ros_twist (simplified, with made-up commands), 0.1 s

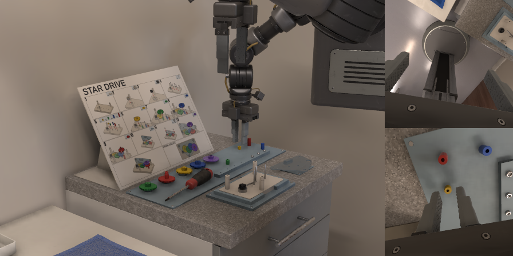R 474 -556 34, 0 0 -100, -96 29 1, 23. L 315 38 394, 0 0 -100, 0 -100 0, 110. Camera -27 1119 593, 35 -89 -29, -93 -37 0

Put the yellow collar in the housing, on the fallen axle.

right_twist: {linear: {x: 0.003, y: -0.001, z: -0.004}, angular: {x: 0.00, y: 0.00, z: 0.00}}
right_gripper: {position: 0.023}
left_twist: {linear: {x: 0.000, y: 0.000, z: 0.000}, angular: {x: 0.00, y: 0.00, z: 0.00}}
left_gripper: {position: 0.110}
